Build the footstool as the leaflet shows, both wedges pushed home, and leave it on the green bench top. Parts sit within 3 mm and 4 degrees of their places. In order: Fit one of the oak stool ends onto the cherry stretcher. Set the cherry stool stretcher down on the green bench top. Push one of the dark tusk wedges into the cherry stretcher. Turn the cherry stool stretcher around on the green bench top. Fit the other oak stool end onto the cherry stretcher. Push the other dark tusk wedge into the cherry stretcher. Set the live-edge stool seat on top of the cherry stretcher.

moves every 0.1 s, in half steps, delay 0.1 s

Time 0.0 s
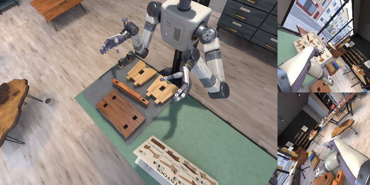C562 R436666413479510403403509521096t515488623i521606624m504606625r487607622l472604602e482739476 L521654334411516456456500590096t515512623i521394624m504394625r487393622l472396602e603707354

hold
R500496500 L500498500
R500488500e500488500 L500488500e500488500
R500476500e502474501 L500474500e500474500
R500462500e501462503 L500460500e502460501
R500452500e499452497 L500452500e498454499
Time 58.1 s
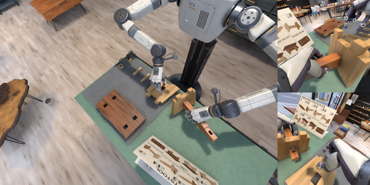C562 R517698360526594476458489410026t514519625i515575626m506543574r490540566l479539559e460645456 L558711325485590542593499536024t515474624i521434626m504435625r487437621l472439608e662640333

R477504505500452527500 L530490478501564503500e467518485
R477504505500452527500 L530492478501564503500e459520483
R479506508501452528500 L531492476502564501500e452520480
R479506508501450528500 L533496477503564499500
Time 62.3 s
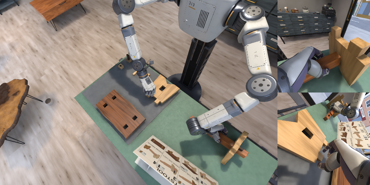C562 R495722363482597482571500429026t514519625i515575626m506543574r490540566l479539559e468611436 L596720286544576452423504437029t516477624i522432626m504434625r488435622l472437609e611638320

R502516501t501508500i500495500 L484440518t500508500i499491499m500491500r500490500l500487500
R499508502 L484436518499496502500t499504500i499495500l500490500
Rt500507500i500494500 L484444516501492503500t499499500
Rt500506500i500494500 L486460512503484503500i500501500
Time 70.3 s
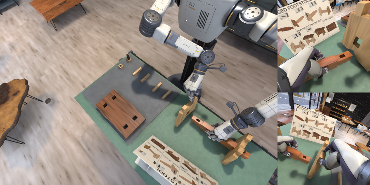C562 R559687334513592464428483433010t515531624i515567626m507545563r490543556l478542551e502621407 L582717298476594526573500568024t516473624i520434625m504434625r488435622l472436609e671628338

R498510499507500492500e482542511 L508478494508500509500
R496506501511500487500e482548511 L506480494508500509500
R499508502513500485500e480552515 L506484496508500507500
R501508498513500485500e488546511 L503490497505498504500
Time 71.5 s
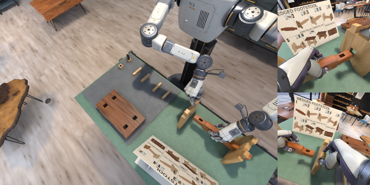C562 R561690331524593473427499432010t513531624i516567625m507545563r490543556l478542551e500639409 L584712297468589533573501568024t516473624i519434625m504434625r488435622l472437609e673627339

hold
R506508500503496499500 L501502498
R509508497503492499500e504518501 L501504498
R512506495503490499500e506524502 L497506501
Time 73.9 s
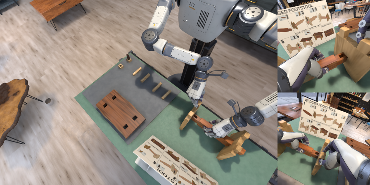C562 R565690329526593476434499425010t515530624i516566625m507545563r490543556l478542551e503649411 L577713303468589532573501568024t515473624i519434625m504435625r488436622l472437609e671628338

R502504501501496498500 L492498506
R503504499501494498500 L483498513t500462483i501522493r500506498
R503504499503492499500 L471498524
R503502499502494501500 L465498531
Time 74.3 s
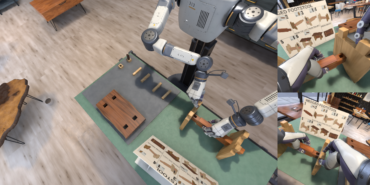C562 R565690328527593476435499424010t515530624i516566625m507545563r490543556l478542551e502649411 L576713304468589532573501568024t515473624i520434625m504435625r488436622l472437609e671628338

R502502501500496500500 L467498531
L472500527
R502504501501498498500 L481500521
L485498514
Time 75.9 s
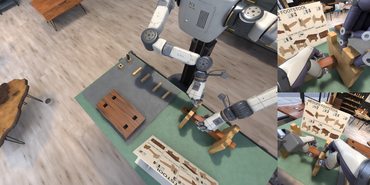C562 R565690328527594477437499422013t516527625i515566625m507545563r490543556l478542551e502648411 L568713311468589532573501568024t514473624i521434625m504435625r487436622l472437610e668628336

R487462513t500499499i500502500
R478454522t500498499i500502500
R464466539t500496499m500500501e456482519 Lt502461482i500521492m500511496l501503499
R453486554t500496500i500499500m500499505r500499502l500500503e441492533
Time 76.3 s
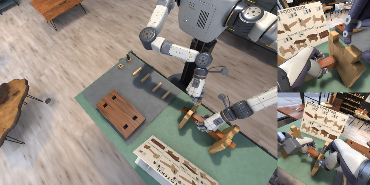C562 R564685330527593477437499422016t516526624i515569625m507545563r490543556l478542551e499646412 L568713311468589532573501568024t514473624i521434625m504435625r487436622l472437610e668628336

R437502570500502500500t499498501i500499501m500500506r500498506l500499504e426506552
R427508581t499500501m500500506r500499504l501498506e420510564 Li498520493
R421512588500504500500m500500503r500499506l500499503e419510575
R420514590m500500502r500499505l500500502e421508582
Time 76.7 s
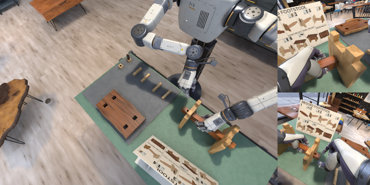C562 R554683341527593477437499423020t515522624i515570626m507545568r490541560l478541554e486646420 L568713311468589533573501568024t515473624i523435625m504435625r487436622l472437609e668628336

R420514590m500500502r500498503l500500502e424508591
R420514590503502499500r500500502e429506597
R420512590m500500502r500500501e435502603
R422514590500504500500i500500499e439500610
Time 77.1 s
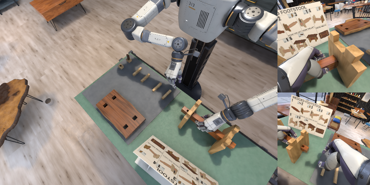C562 R538685358527593476435499424019t515523625i515570626m507545571r490540565l478540558e471648438 L568713311468589533573501568024t515473624i522434625m503435625r487436622l472437609e668628336

R420512590m499500502l501499501e446498619
R420512590500504500500e452492627
R420512590m500499501e464488631
R422514590m500499501e471482640
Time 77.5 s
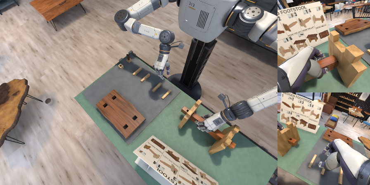C562 R523688375526593475434499425019t515523625i515569625m506544573r490540566l479540559e460647460 L568713311468589533573501568024t515473624i522434626m503435625r487436622l472437609e668628336

R422514590500502500500e483478644
R420512590
R420512590501504498500
R420514590
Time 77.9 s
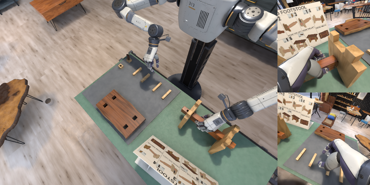C562 R506690394526593475432499426018t515523625i515569625m506544574r490540566l479539559e455643488 L568713311468589533573501568024t515473624i522434626m503435625r487436622l472437609e668628336

R421514588
R421512588500502500500
R420512590500504500500
R420512590
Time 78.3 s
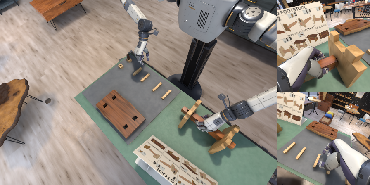C562 R492693409526593475431500427018t515523625i515569625m506544574r490540566l479539559e461636517 L568713311468589533573501568024t515473624i522434626m503435625r487436622l472437609e668628336

R420512590
R421514588500502500500
R421520588500504500500
R424528585
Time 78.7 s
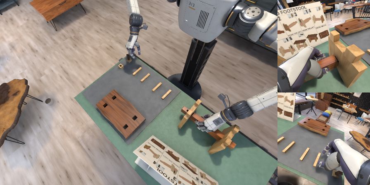C562 R477695426526593474430500428018t515523625i515569625m506544574r490540566l479539559e473628538 L568713311468589533573501568024t515473624i522434626m503435625r487436622l472437609e668628336

R434536573
R442540561
R455538546 Lt503461482i498521492m501511496r500507497l501502500
R465532537
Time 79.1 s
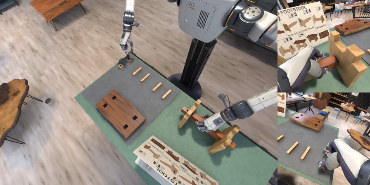C562 R461702443525593474429499430018t515523625i515569625m506544574r490540566l479539559e480622547 L568713311468589532573501568024t515473624i522434626m503435625r487436622l472437609e668628336

R477522524
R484514516
hold
hold
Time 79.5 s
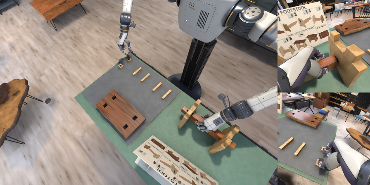C562 R456706448525593474429499430018t515523625i515569625m506544574r490540566l479539559e481621547 L568713311468589533573501568024t514473624i520434625m504435625r486436621l472437609e668628336

R500500500
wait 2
R500512500
R500524500
R500538500501502498500
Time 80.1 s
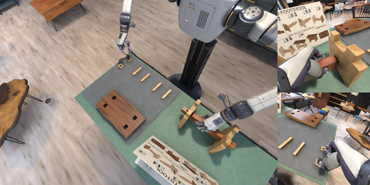C562 R455707448525593474429499430018t515523625i515569625m506544574r490540566l479539559e481622547 L568713311468589533573501568024t515473624i520434625m504435625r486436621l472437609e668628336

R499544502 Lr501506498
R501540503
R499528502
R500514500
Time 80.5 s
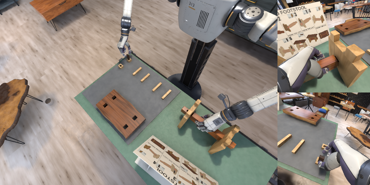C562 R456715448526593474428500430018t515523625i515569625m506544574r490540566l479539559e478624544 L568713311468589533573501568024t515473624i520434625m504435625r487436621l472437609e668628336

hold
hold
Rt500506500i500497501
hold
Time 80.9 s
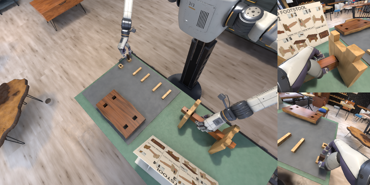C562 R456717448526593474428500430018t515523625i515569625m506544574r490540566l479539559e477625544 L568713311468589533573501568024t515473624i520434625m504435625r487436621l472437610e668628336

Rt500506500i500495500
Rt500505500i500493500
Rt500505500i500494500
Rt500505500i501494500
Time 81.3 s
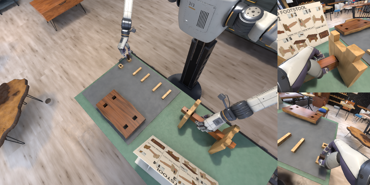C562 R456717448526593474428500430010t515530625i515565626m506543574r490540566l479539559e477625544 L568713311468589533573501568024t515473624i520434625m504435625r487436621l472437610e668628336

Rt500505500i501493500
Rt500505500i501494500
Rt500505498i501494498
Rt501516494i502484493m500500497r500500498l500500498
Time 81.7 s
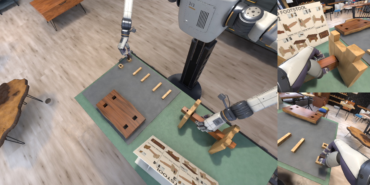C562 R455717448526593474428500430001t515534625i516558627m506543574r490540566l479539559e477625544 L568713311468589533573501568024t515473624i520434625m504435625r487436621l472437610e668628336

Rt503526489i505475488r500500497
Rt503529487i505473487m500500497r500500497l501500497
R500498500m500500497r500500497 Ll500502499
R500488500m500500497r500500497l501501498
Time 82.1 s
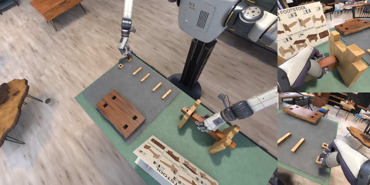C562 R455717448526593474428500430000t515536624i516557625m506544572r490540563l479539557e477625544 L568713311468589533573501568024t515473624i520434625m504435625r487436621l472437610e668628336

R500474500t504528488m500500497r500500497l500500498
R502452501i505472486m500500497r500500497l500500498
R506436496e522484522
R516434478m500500497r500501497l500501498e513494517
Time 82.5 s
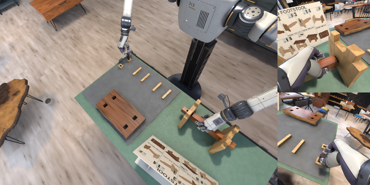C562 R455714448526593474428500430000t514537624i517557626m506544568r490540560l479540555e479623545 L568713311468589533573501568024t514473624i520434625m504435625r487436621l471437609e668628336

R531444457
R549458434m500500497l500501498
R561468417498498499500t505528488m500501498r499501499
R569472405
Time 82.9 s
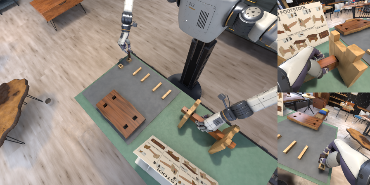C562 R461701441526593474428500430000t514537624i516557626m506544565r491541557l479541552e480623546 L568713311468589533573501568024t514473624i520434625m504435625r487436621l471437609e668629336

R572472401499498497500
R572472401499500497500m500500499r500502499l500501499e436532414
R572472401
R571472403498498499500
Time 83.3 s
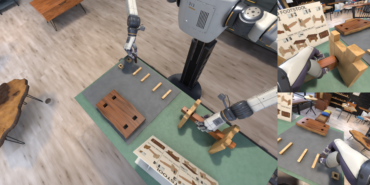C562 R475696423527592473429501430000t514536624i516557626m506545563r490542556l478541551e469630533 L568713311468589533573501568024t514473624i520434625m504435625r487436621l471437609e668629336

R571472403
R571472403499498497500
R572472401
R572472401498500499500e471524358
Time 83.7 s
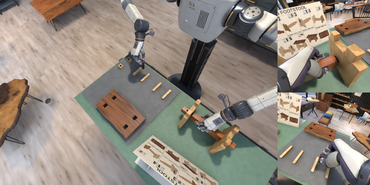C562 R489690404528592473430501429000t514536624i516557626m506545563r490543556l478542550e458636510 L568713311468589533573501568024t514473624i520434625m504435625r487436621l471437609e668629336

R571474403498500499500e485518352
R571472403498498499500e494510357
R574472402499498497500e507510355
R572472401e515504362
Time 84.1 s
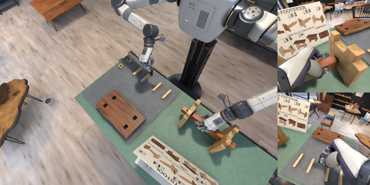C562 R503685385529592472430501429000t514536624i516557626m506545563r490543556l478542550e454640482 L568713311468589533573501568024t514473624i520434625m504435625r487436621l471437609e668628336

R572472401498500499500e528500364
R571472403498500499500e535496373
R573472404496498499500e546496378
R575476405e552496386
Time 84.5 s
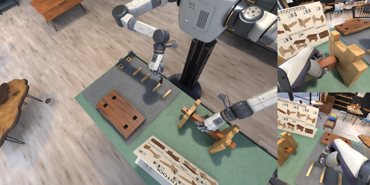C562 R517679366530591472430501428000t514536624i516557626m506545563r490543556l478542550e459640455 L568713311468589533573501568024t514473624i520434625m504435625r487436621l471437609e668628336

R578480403e562494388
R579484406t506528488i505473487e568492394
R580490410e574494402
R577494420e574496415
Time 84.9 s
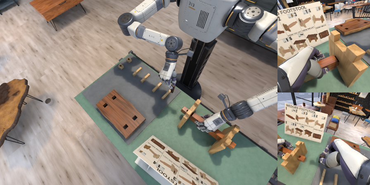C562 R532675347531591471431501427000t515537624i516557626m506545563r490543556l478542550e471639434 L568713311468589533573501568024t514473624i520434625m504435625r487436621l471437609e668628336

R569498430e569498430
R557498443e557498447
R544500455e547498460
R531500470e531498474
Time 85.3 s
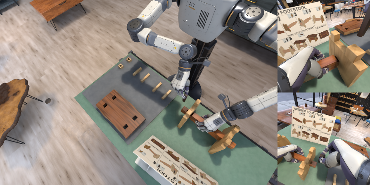C562 R545675333531591471431500427000t515537624i517557626m506545563r490543556l478542550e484638419 L568713311468589533573501568024t514473624i520434625m504435625r487436621l472437609e668628336

R519500481
R509500492
hold
hold
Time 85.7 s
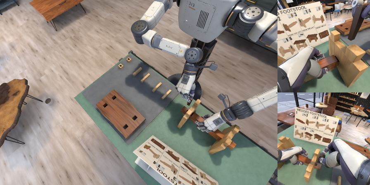C562 R550675328531591471431500427000t515537624i517557626m506545563r490543556l478542550e489638415 L568713311468589533573501568024t514473624i520434625m504435625r487436621l472437609e668629336

R501506498501504498500
R501516496499508496500
R506530494499512496500
R508544494499514496500
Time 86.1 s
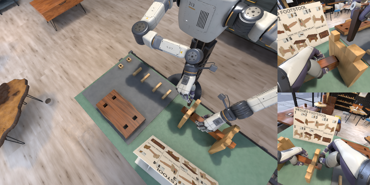C562 R550677328531590470429501430000t515537624i517557626m506545563r490543556l478542550e490639415 L568713311468589533573501568024t514473624i520434625m504435625r487436621l472437609e668629336

R508554494499510497500
R506558496500506500500e515528499
R505554497500502500500e511522499
R503546497
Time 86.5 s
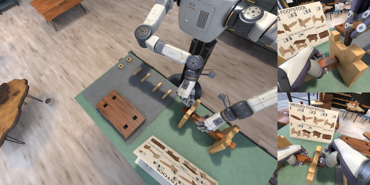C562 R552687326531590468425502434000t515537624i517557626m506545563r490543556l478542550e493645415 L568713311468589533573501568024t514473624i520434625m504435625r487436621l471437609e668628336

R503534497 L499498502
R503520497 L496496505
R503510499 L494498506
L491498508
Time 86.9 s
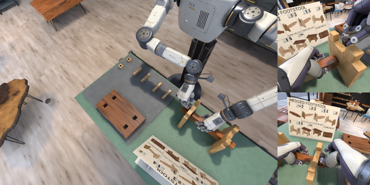C562 R552693326531590468425502434000t515537624i517557626m506545563r490543556l478542550e495648415 L568713311468589532573501568024t514473624i520434625m504435625r487436621l471437609e668629336

L491498508
L494498506
hold
hold
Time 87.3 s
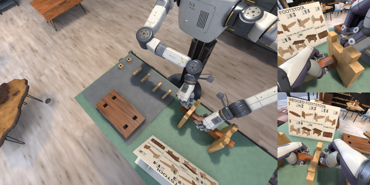C562 R552693326531590468425502434000t515537624i517557626m506545563r490543556l478542550e495649415 L567713312468589532573501568024t514473624i520434625m504435625r487436621l471437609e667629335

Rt507527488i505472486
hold
R502500501
hold
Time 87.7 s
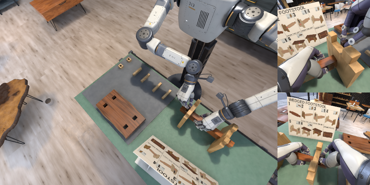C562 R552693326531590468425502434000t516537624i516557626m506545563r490543556l478542550e495649415 L567713312468589532573501568024t514473624i520434625m504435625r487436621l471437609e667629335

R502502501500498500500 Li500522492m501512495l502501500
R501504503500496500500
R501504503500496500500
hold
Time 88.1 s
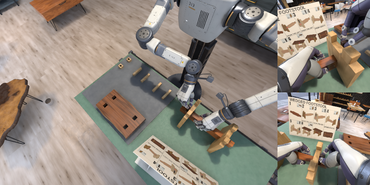C562 R552694326531590468426502433000t517537624i516557626m506545563r490543556l478542550e495649415 L567713312468589532573501568024t514473624i521434625m504435625r487436621l473437609e667629335

R502502501
hold
hold
R502500501500498500500t504527488
R500500500497496501500 Ll499501500
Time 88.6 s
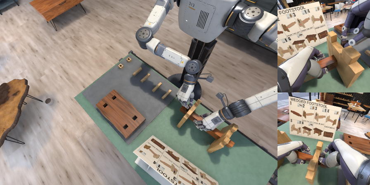C562 R552694326531590469426502433000t517536624i516557626m506545563r490543556l478542550e494649415 L567713312468589532573501568024t514473624i521434625m504435625r487436621l473437609e667629335

R500498500497496501500
R498498499497496503500
hold
R498500499497496501500 Ll500502500
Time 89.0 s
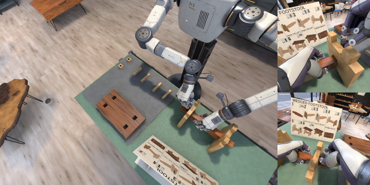C562 R552694326531590468428500431000t517536624i516557626m506545563r490543556l478542550e494649415 L567713312468589532573501568024t514473624i521434625m504435625r487436621l472437609e667629335

R500504500
R500508500e503516505
R500514500e506524506
R500516500e508528507
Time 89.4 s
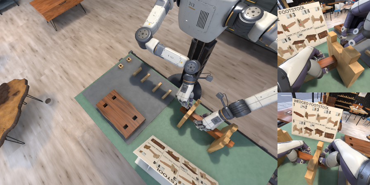C562 R552694326531590468429499430000t517536624i516557626m506545563r490543556l478542550e493650416 L567713312468589532573501568024t514473624i521434625m504435625r487436621l472437610e667629335

R500516500t503527488e508520502
R499520502
R500518500
hold
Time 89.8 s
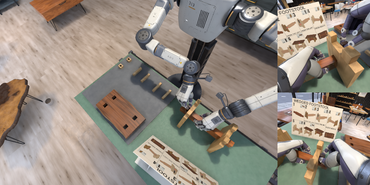C562 R552696326531589467429499430000t517537624i516557626m506545563r490543556l478542550e494653417 L567713312468589532573502568024t514473624i521434625m504435625r487436621l472437610e667629335

hold
R501518503500500500500
R499522504498500499500
R499526504497500497500
R499524504
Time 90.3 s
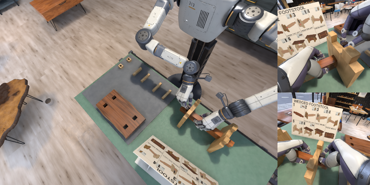C562 R552696326531589466429498429000t517537624i516557626m506545563r490543556l478542550e493654418 L567713313468589532573502568024t514473624i521434625m504435625r487436621l472437610e667629335

R501520503
hold
R501514498
Rt501527488
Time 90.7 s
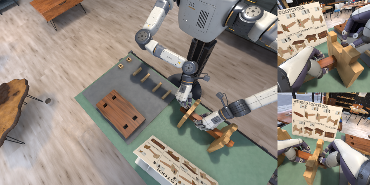C562 R551698327532588465429498429000t517537624i516557625m506545563r490543556l478542550e493655419 L566713313468589532573501568024t514473624i521434625m504435625r487436621l472437610e667629335

hold
R500512500t502530486i506469484
R500520500t503532484i507467482
R501530498t503533484i507467481 Lt504461482r501505498l501501500
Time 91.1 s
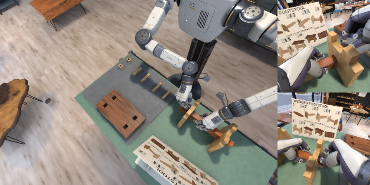C562 R551698327533588465429498429000t516537624i516557626m506545563r490543556l478542550e493655419 L567713313468589532573502568024t514473624i521434625m504435625r487436621l472437610e667629335

R501542498e512532508
R501550498e517546514
R503552499e517544514
R503546497
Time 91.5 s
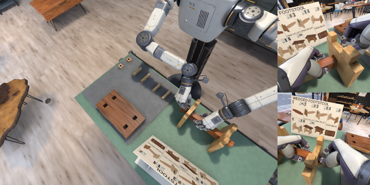C562 R551703327533588465429498429000t516536624i516556625m506545563r490543556l478542550e494660420 L567713313468589532573502568024t515473624i521434625m504435625r487436621l472437610e667629335

R503538497
R501532498
hold
R501526498
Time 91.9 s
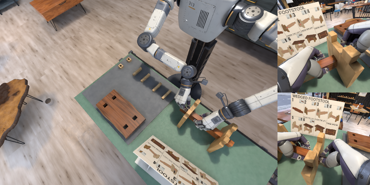C562 R552706327533588465429498429000t516536624i516556625m506545563r490543556l478542550e496663421 L567713313468589532573502568024t515473624i521434625m504435625r487436621l472437610e667629335

hold
hold
R501514498
R501506498
R501500498
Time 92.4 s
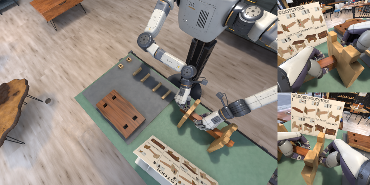C562 R552707327533588465429498429000t516536624i516556625m506545563r490543556l478542550e496663421 L566713313468589532573502568024t515473624i521434625m504435625r487436621l472437610e667629335

R503496499t503526489i505475488
R500496500t501509497i502491497
Rt500499500i500501500
Rt501497500i500503500
